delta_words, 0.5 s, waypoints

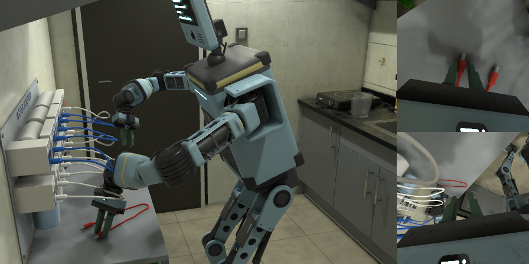R -302 569 1596, 15 74 -66, 66 42 62, 26. L -335 737 1187, -26 89 -37, -83 0 56, 25. Base. Camera 1532, 0 31 95, 100 1 0

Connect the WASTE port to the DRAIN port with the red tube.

R right 0 open 60 L down 1 tipaway 0 close 25 B500500500
